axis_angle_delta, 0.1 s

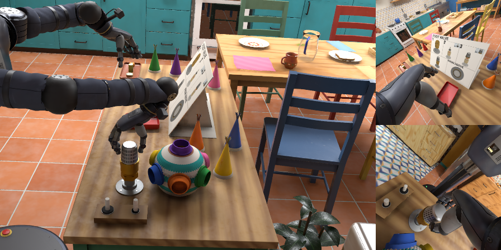R 533 -44 947, 0 0 -100, -97 -22 0, 51, tips 15 13 124, 21 79 126, 4 80 126, -12 80 122, -28 82 110. L 460 312 1099, 34 -14 -93, -38 -93 0, 96, tips 15 12 123, 21 -106 124, 4 -106 125, -13 -107 122, -28 -104 102. Base. Camera 742 -1024 1615, -3 87 -50, 99 8 7

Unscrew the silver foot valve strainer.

right position: 0.0 -0.1 0.0; rotation: 0.01 -0.01 -1.00 27.1; gripper: 5.1; thumb: 0.0 0.0 0.0; index: 0.0 0.0 0.0; middle: 0.0 0.0 0.0; ring: 0.0 0.0 0.0; little: 0.0 0.0 0.0
left position: 0.0 -0.1 0.0
base: 0.0 0.0 0.0
